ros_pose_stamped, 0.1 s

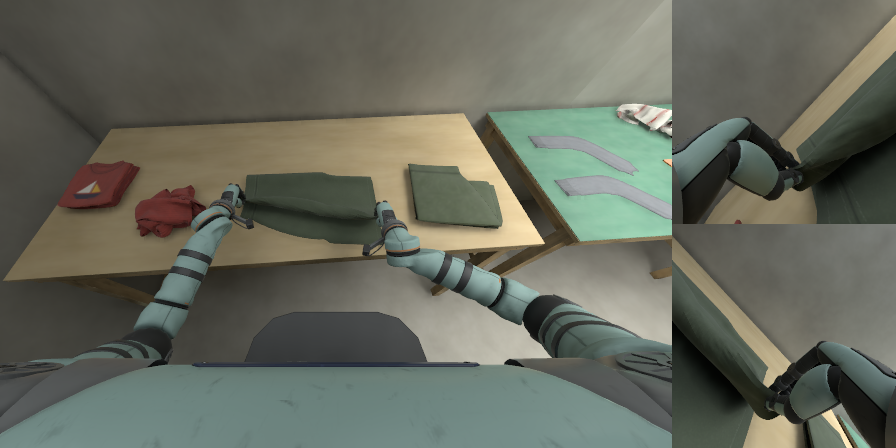R 470 -128 83, 50 3 -87, 86 6 50, 0, tips 13 26 104, 18 38 104, 3 40 106. L 548 312 67, 50 4 -87, -86 -6 -50, 0, tips 14 -27 103, 18 -38 104, 3 -35 104. Base. Head 0 56. Camera 83 0 656, 52 0 -85, 0 -100 0
right_pose: {position: {x: 0.4699, y: -0.1285, z: 0.0827}, orientation: {x: 0.658, y: 0.708, z: 0.188, w: 0.176}}
right_gripper: {position: 0.0004}
right_thumb: {thumb_x: 0.0131, thumb_y: 0.0259, thumb_z: 0.1041}
right_index: {index_x: 0.0178, index_y: 0.0382, index_z: 0.1041}
right_middle: {middle_x: 0.0029, middle_y: 0.0397, middle_z: 0.1063}
left_pose: {position: {x: 0.5482, y: 0.3117, z: 0.0674}, orientation: {x: -0.707, y: 0.658, z: -0.177, w: 0.189}}
left_gripper: {position: 0.0000}
left_thumb: {thumb_x: 0.0139, thumb_y: -0.0273, thumb_z: 0.1034}
left_index: {index_x: 0.0178, index_y: -0.0379, index_z: 0.1040}
left_middle: {middle_x: 0.0035, middle_y: -0.0355, middle_z: 0.1035}
base: {forward: 0.0000, left: 0.0000, turn_left: 0.000}
head: {pan: 0.000, tilt: 0.979}

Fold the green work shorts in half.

right_pose: {position: {x: 0.4607, y: -0.1288, z: 0.0730}, orientation: {x: 0.657, y: 0.706, z: 0.194, w: 0.179}}
right_gripper: {position: 0.0000}
right_thumb: {thumb_x: 0.0172, thumb_y: 0.0609, thumb_z: 0.0861}
right_index: {index_x: 0.0138, index_y: 0.0164, index_z: 0.0899}
right_middle: {middle_x: 0.0048, middle_y: 0.0264, middle_z: 0.0978}
left_pose: {position: {x: 0.5426, y: 0.3117, z: 0.0607}, orientation: {x: -0.707, y: 0.658, z: -0.178, w: 0.191}}
left_gripper: {position: 0.0003}
left_thumb: {thumb_x: 0.0175, thumb_y: -0.0589, thumb_z: 0.0875}
left_index: {index_x: 0.0142, index_y: -0.0167, index_z: 0.0901}
left_middle: {middle_x: 0.0052, middle_y: -0.0266, middle_z: 0.0975}
base: {forward: -0.0001, left: 0.0000, turn_left: 0.000}
head: {pan: 0.002, tilt: 0.979}
